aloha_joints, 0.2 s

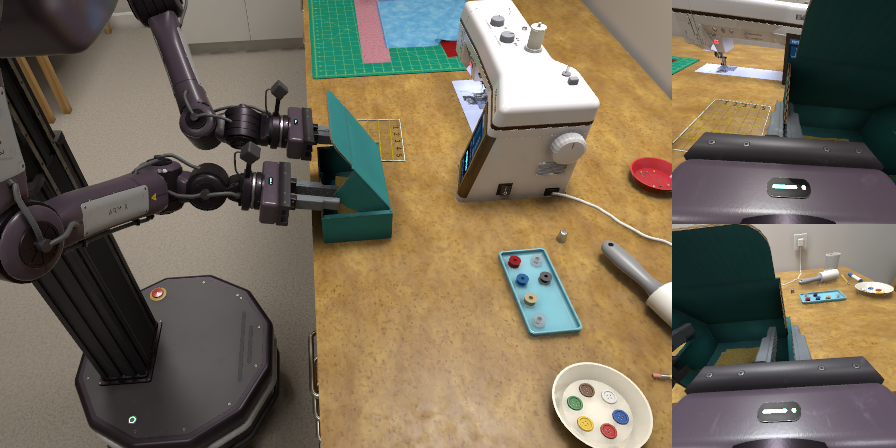R joints -5 23 -67 88 65 -5 24, 431 -92 866, 98 -1 -20, -1 -100 0, 20. L joints 7 21 -76 79 67 -13 33, 475 86 857, 98 1 -19, 1 -100 1, 2. Torso joints 838. Base. Camera 412 -746 1484, 3 69 -72, 100 -7 -3
[0.120, 0.370, -1.329, 1.380, 1.174, -0.223, 0.580, 0.02, -0.092, 0.393, -1.167, 1.536, 1.129, -0.089, 0.424, 0.18, 0.838, 0.000, 0.000, 0.000]

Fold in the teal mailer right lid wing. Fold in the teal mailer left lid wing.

[0.121, 0.368, -1.328, 1.376, 1.172, -0.222, 0.585, 0.00, -0.115, 0.500, -1.227, 1.691, 1.158, -0.141, 0.311, 0.18, 0.838, 0.000, 0.000, 0.000]
